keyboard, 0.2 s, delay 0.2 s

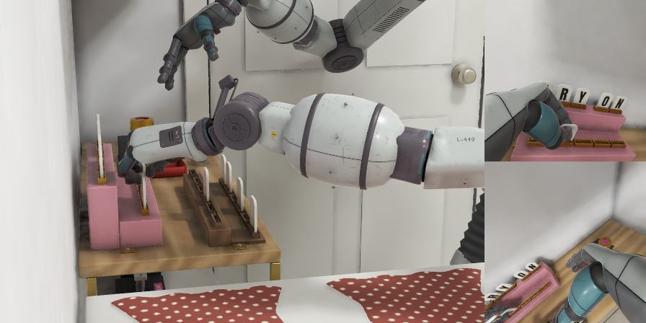R -119 220 1690, -10 65 -75, -77 43 47, 119, tips 21 -14 152, 30 130 154, 6 130 155. L -184 367 1372, -34 65 68, 93 12 34, 0, tips 22 -46 153, 30 -65 154, 6 -67 154. Base. Camera 482, 0 25 97, 100 1 0

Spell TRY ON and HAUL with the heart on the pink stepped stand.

L> a1 f1 q1 x1
